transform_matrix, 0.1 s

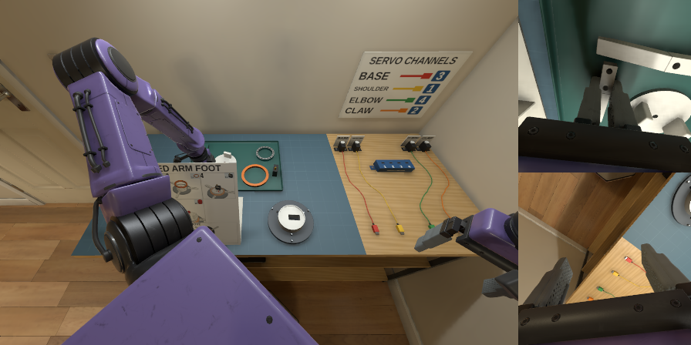R 398 -148 1116, 0 0 -100, 0 100 0, 94. L 326 538 821, 10 -12 -99, 75 66 0, 15. Base. Head 43 52. Camera 105 51 1478, 45 42 -79, 68 -73 0
right matrix: -1.000 0.002 0.001 0.398 0.002 1.000 0.000 -0.148 -0.001 0.000 -1.000 1.116; gripper: 0.094
left matrix: -0.648 0.755 0.100 0.326 0.745 0.656 -0.120 0.538 -0.156 -0.003 -0.988 0.821; gripper: 0.015
base: 0.000 0.000 0.000
head: 0.749 0.906

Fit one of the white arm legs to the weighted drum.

left matrix: -0.655 0.749 0.102 0.326 0.739 0.663 -0.118 0.538 -0.156 -0.002 -0.988 0.824; gripper: 0.000
head: 0.748 0.907
